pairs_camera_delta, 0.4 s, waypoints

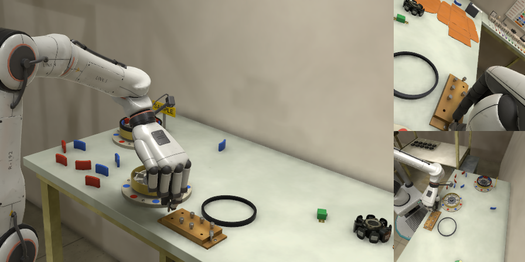R -67 168 1295, -4 93 37, 65 31 -69, 0, tips 21 53 176, 23 80 178, 9 63 96, -14 57 86, -30 57 77. Base. Camera 1544, 4 -93 -37

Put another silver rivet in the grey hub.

position x=-5 y=-67 z=+35 rotation rx=+0.0 ry=-2.3 rz=-1.0 thumb thumb_x=+1 thumb_y=+11 thumb_z=-3 index index_x=+2 index_y=-11 index_z=-4 middle middle_x=+0 middle_y=+1 middle_z=-7 ring ring_x=-1 ring_y=+1 ring_z=-5 little little_x=+0 little_y=+2 little_z=-4 | base forward=+0 left=+0 turn_left=+0.0
